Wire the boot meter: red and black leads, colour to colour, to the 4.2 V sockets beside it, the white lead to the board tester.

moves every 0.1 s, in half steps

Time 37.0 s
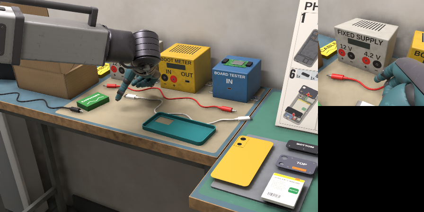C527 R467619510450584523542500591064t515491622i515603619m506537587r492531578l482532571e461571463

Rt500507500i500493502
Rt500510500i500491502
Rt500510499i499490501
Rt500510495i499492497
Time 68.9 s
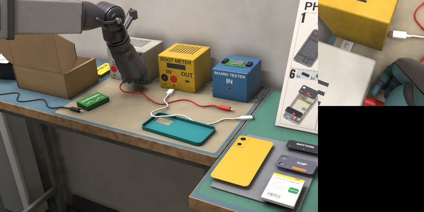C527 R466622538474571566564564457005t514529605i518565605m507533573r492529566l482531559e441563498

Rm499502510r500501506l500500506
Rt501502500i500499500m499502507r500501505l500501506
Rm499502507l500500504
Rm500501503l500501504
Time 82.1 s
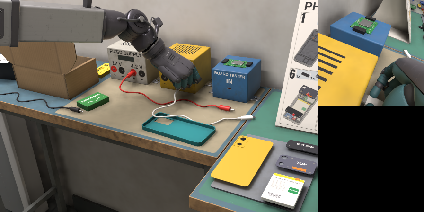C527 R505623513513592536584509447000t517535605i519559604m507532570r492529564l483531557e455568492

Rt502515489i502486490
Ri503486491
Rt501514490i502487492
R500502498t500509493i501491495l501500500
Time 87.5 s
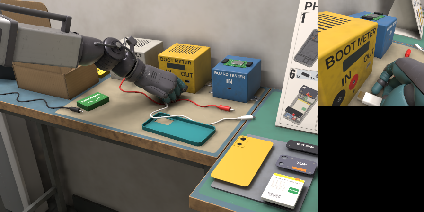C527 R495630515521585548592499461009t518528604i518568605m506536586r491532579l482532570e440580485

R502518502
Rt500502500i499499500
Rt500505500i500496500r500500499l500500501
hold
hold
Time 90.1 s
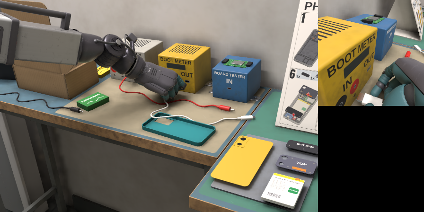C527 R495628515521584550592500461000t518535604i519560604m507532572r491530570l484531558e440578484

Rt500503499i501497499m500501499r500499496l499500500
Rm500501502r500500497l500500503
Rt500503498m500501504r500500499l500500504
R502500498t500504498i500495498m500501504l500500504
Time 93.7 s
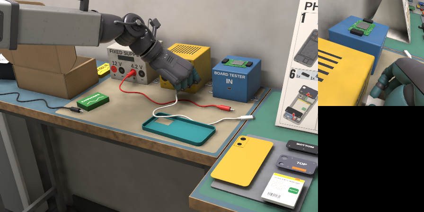C527 R506623513518590540584508446000t514536604i519559604m507533570r492529565l483531557e453569491

R502504502
hold
hold
hold
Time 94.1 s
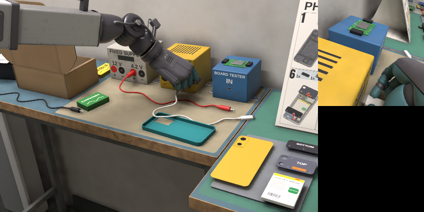C527 R506623513517590540584508447000t514536605i519559604m507533570r492529565l483531557e453569491

hold
hold
hold
hold
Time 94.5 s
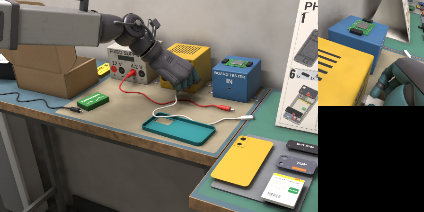C527 R506623513517590540584507446000t515536605i519559604m507533570r492529565l483531557e453570490

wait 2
R502502508t505522483i505480485
R501502512t505523483
R501502512i505480484
R501502512
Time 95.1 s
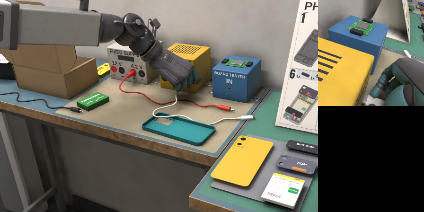C527 R506623513518590540584508446000t514536605i519559604m507533570r492529565l483531557e453569491

R505502510
R508502506
R510502507
hold
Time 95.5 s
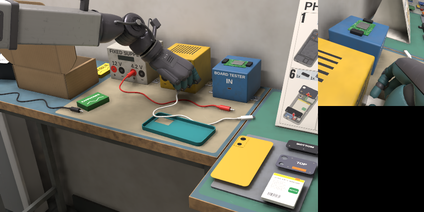C527 R506623513517590540584508446000t513536605i519559604m507533570r492529565l483531557e453569491

R505504510
R501504512
R499504514
hold
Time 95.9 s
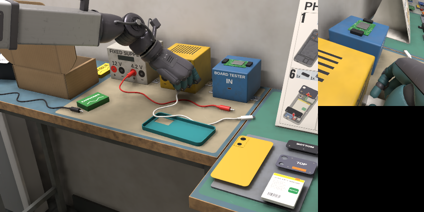C527 R506623513517590540584508446000t513536604i519559604m507533570r492529565l483531557e453569491

R503504512
R506504508
R506504506
R504504506
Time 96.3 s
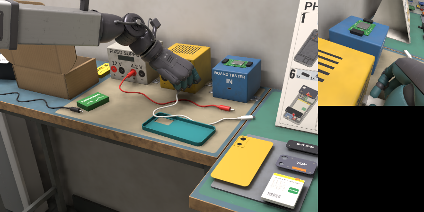C527 R506623513517590540584508446000t513536604i519559604m507533570r492529565l483531557e453569491

hold
hold
R502504508t508525480i506476480
R501504510t508526479i506476479
R501504512
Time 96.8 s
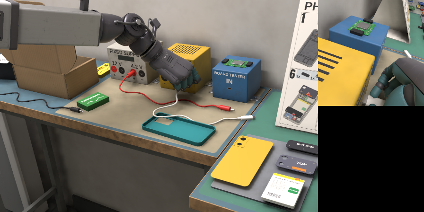C527 R506623513517590540584508446000t513536604i519559604m507533570r492529565l483531557e453569491

R503504516
R505504518
R505504518t508526479
R505506518
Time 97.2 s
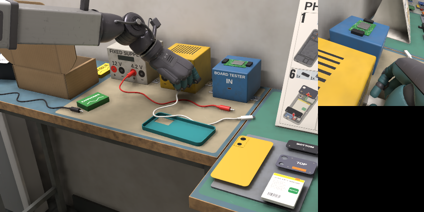C527 R506623513517590540584508446000t512537604i519560604m507533570r492529565l483531557e453569492

R505506516
R503504510
R502504506
R502504506498500500500
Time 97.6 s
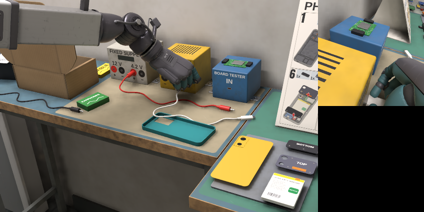C527 R506623513517590540584508446000t513537604i519560604m507533570r492529565l483531557e453569491

hold
hold
R501506510i506475478
R503506514
R503506518
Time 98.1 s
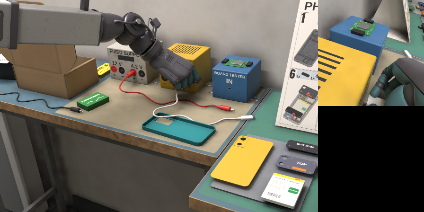C527 R506623513517590540584507446000t513537604i519560604m507533570r492529565l483531557e453569492

R505506520
R505506520
R507506520
hold
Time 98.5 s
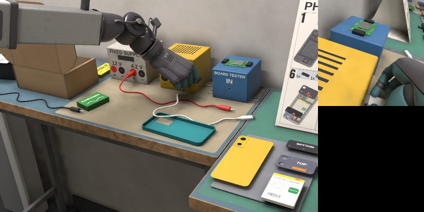C527 R506623514518590540584508446000t511538603i519560604m507533570r492529565l483531557e453570493

hold
R501504510
R500504504
R500504504
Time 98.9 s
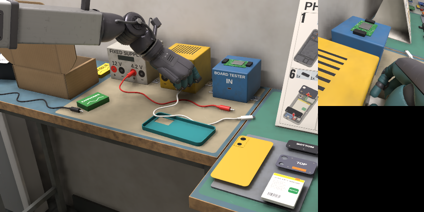C527 R506623514518590540584507446000t512537604i519560604m507533570r492529565l483531557e453569492

hold
hold
Rt505515491i503485490r500500499
Rt499500500i500501500r500500499l501500500
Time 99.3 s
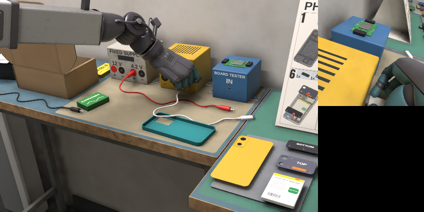C527 R506623514518590540584507446000t512537604i519560604m507533570r492529565l483531557e453569492

Rt500499500r499500500l500500499
Rr499500500l500500501
Rt501498500i500501500r500500499l500500501
Rr501500500
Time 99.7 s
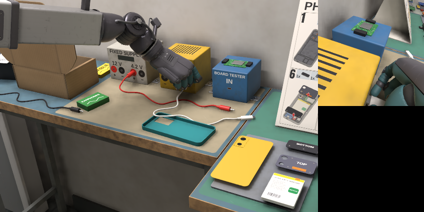C527 R506623515518590539584507446000t512536604i519563604m507533570r492529565l483531557e453569493

Rt500494501i499504501m500500501
Rt503494500i499505501m500501508r500500505l500499505
Rt504495500i499505501m500502509r500499506l500501509
Ri499502500m500502509r499502509l500500506
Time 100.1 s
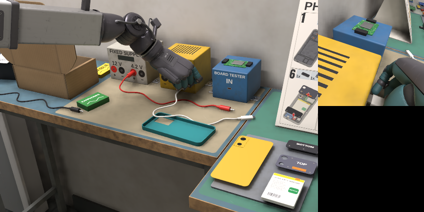C527 R506623515517590539584507446006t515530604i518568605m507534578r492528570l482531563e453570493

Rt503499500i500499500m499502508r499502506l500502509
Rt502500500m499501503r499502505
Rm500501503
Rm500501503r500501502
Rt501500500l500501502
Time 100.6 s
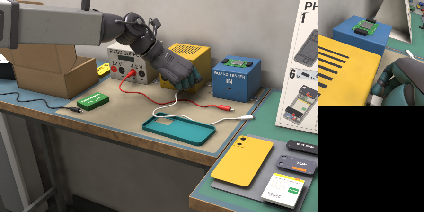C527 R506623515517590539584507446007t517529604i518567605m506536584r491531578l482532569e453570493

R498502494494498500500
R495504484480494497500m500501502
R493506482478494495500
R497504490488498497500
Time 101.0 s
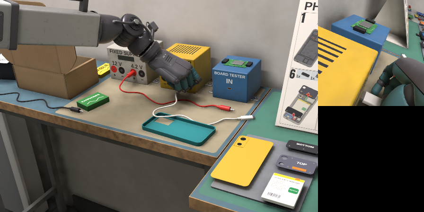C527 R505624511518594530586500449007t518529604i518567605m506536586r491532578l482532570e452570493

hold
hold
hold
R500502500
R498504500
